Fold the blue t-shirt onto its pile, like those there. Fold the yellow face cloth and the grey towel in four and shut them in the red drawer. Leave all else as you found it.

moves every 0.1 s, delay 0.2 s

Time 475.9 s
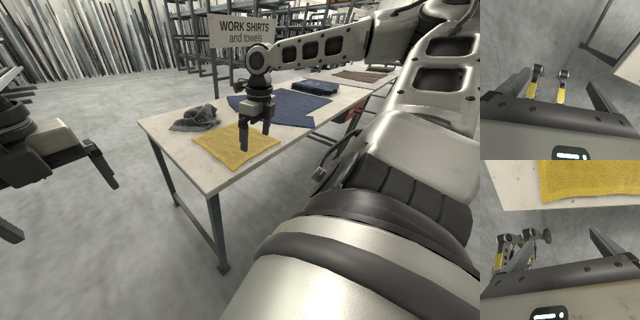C538 R513566357500600500561500579110e576499324 L433555288500600500561500579110e405512223 E447538

hold
E490495
E465483
E433469
E410458
E406456
E425464
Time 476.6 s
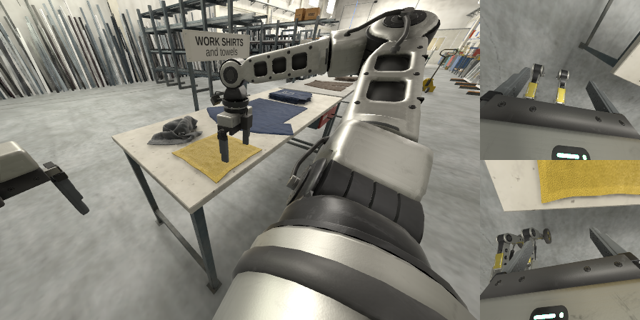C532 R485568356500600500542500591110e553501337 L422558271500600500542500591110e408514201 E435532

hold
hold
hold
hold
hold
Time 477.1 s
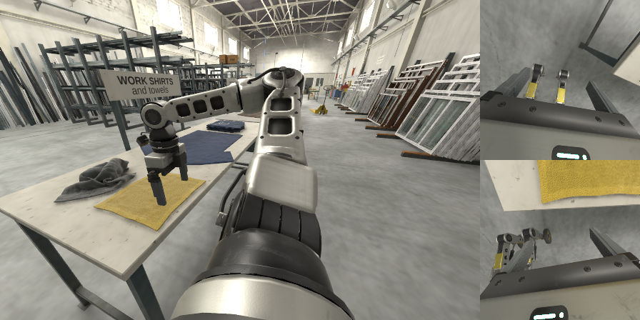C525 R452571346500600500517500598110e523504346 L413561249500600500518500598110e418517178 E420525

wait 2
E505503
E523511
E551524
E584539
E614553
E638564
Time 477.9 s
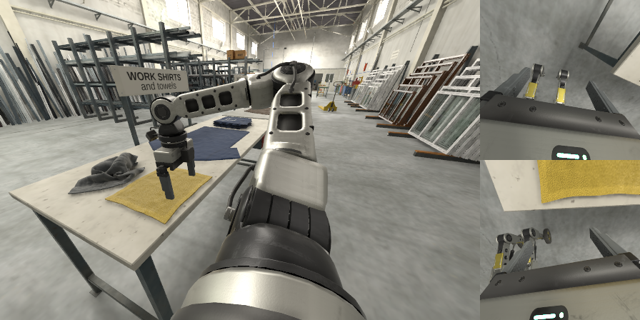C528 R467570352500600500529500596110e537503343 L416559259500600500529500596110e412516188 E427528

E653571
E658573
E653571
E638564
E614552
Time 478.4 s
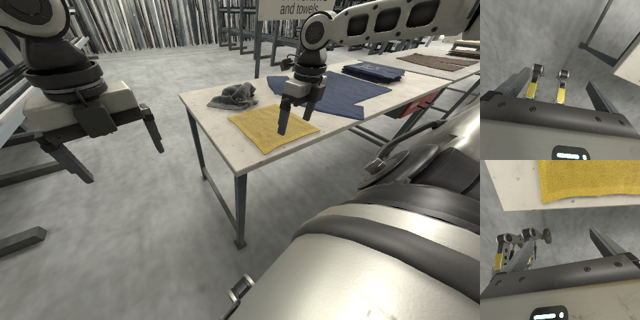C550 R570561340500600500590500543110e611494281 L468551315500600500590500543110e413507270 E475550

E583538
E548522
hold
hold
hold
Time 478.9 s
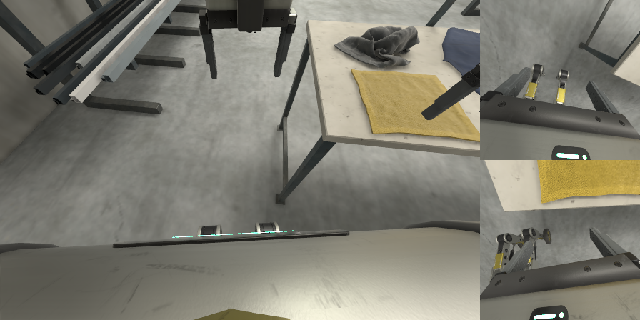C561 R610558304500600500600500502110e623491234 L506547324500600500600500501110e438504306 E499562

hold
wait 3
B500500496
B500500491
B500500484
B500500478
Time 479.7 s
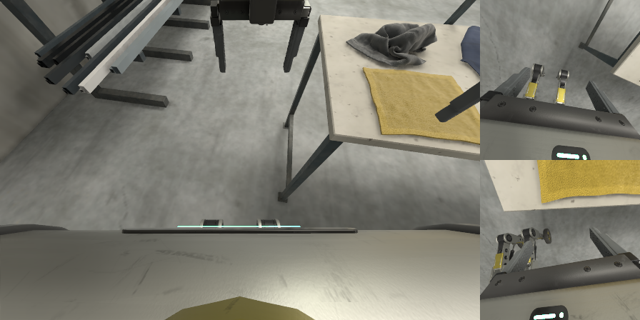C562 R611557303500600500600500500110e623490232 L508547324500600500600500500110e439503307 E500562

B500500472
R501500499 L501500500 B500500466
B500500460
B500500454
B500500449
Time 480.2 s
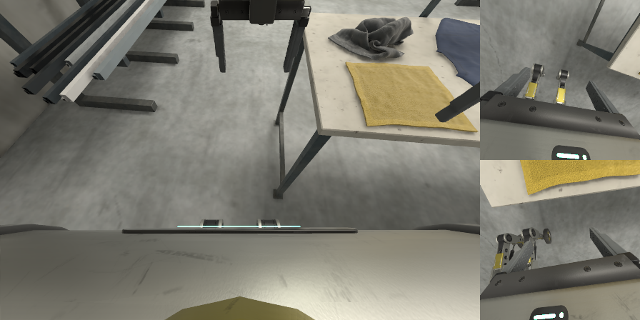C562 R611557302500600500600500500110e623490230 L508547324500600500600500500110e440503308 E500562

B500500444
B500500439
B500500434
B500500430
R500500499 B500500427
